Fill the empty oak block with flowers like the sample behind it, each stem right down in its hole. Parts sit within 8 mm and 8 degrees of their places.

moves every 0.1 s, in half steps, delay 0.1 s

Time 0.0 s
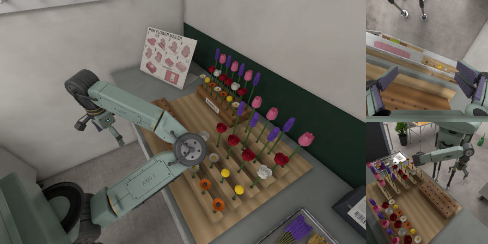C547 R426629352500600500424500565120e502605320

hold
B498502495
B492508483
B484517467
B477525452
B472531441
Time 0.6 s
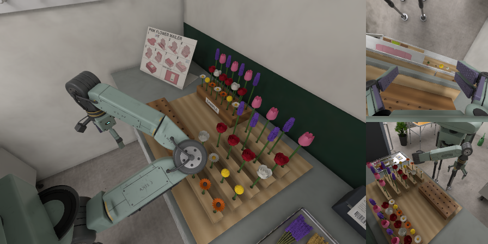C547 R427629348500600500428500569120e501605314

B469534434
B469535432
B471532437
B474529444
B480522457
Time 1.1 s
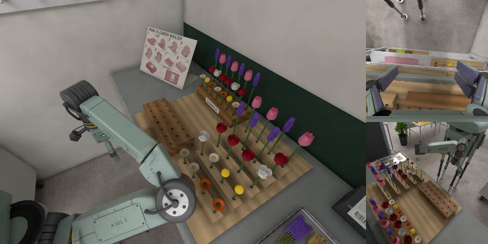C547 R429629338500600500445500583120e494605286

B487514471
B494506486
hold
hold
hold
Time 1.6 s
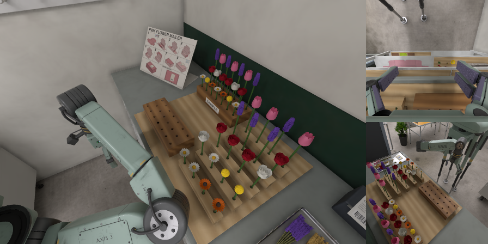C547 R430629333500600500453500588120e489605275

hold
R509494501501528502460e492452458
R522490503499556503460e482410420
R533484504499568503460e478416421
R540482506501566504460
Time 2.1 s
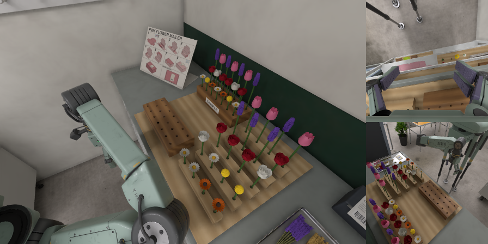C547 R433627333499600499477500597114e487595267

R551478508502568506460
R558476508502568506460
R564472508503568508460e496496463
R566470509505564509460
R576468513505566509460
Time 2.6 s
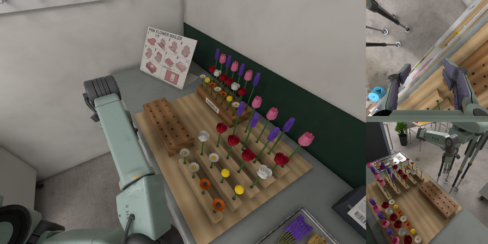C547 R446622335495600502533500595074e484588255

R576468513505566509460
R580468513509566508468
R582468513513564506500
R584466512513564508500
R587466513515566508500
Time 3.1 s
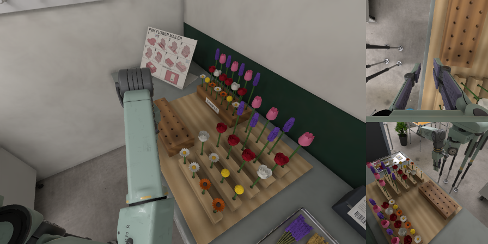C547 R469612339491598516585499553025e481585246

R587470515516564505500e501510483
R589470514518566503500e502512487
R587472515521564499500e502512487
R587472513522562497500e505518490
R585476514524562496500e508522493
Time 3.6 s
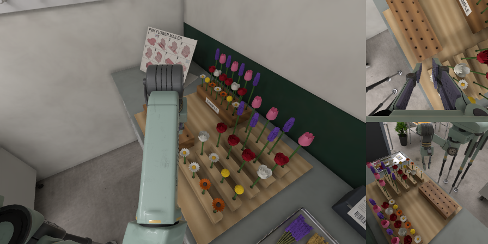C547 R493604342503594535600499495024e480586241

R583480514523562494500e501506489
R580482511522562490500e499502492
R575482511520560485500e501506497
R573486511521562480500e500500500
R566490509521560480500e504504507
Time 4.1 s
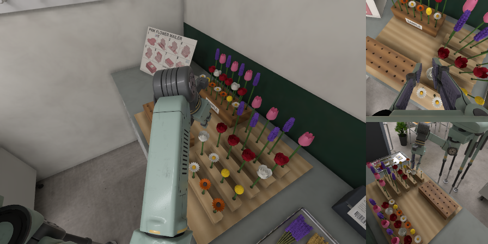C547 R515599345533584543581499441024e481589239

R558490508520560478500e505502515
R549494509518556479500e511512526
R539494508512536485500e511512526
R527498506
R515498501501502497500
